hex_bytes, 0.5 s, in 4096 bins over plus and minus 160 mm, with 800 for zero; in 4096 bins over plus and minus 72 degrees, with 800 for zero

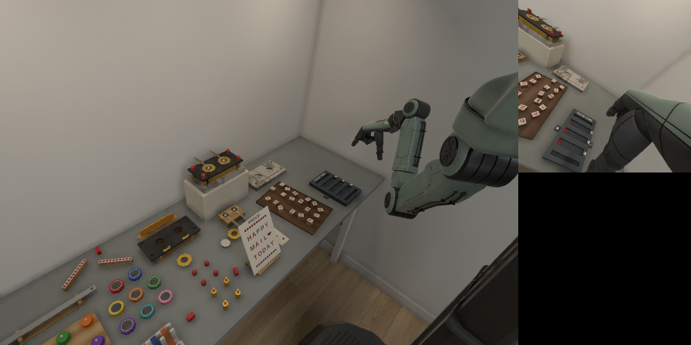R 500 642 1016, 0 100 0, -63 0 78, 80, tips 20 -13 147, 20 120 150, 8 53 96, -13 48 84. Base. Camera 931, 3 62 79, 100 -5 0

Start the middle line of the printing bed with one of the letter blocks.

8E88E48EF7F380A80866380386E80D7FC76081B7FF8027BD800800800800800800
